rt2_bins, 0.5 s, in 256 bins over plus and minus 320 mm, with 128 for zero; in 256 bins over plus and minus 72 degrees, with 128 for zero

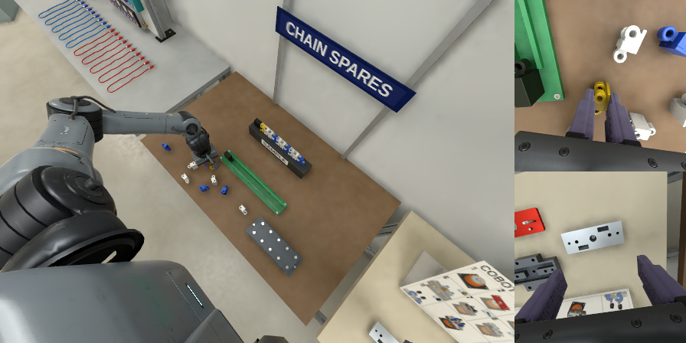R 340 -486 186, 0 0 -100, 0 100 0, 94. L 299 467 44, 0 0 -100, -97 23 0, 18. Base. Head 47 69. Camera 198 41 921, 25 26 -93, 73 -68 0

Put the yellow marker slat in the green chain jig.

0 128 128 128 128 128 128 0 136 121 147 128 128 67 255 128 128 128 128 128
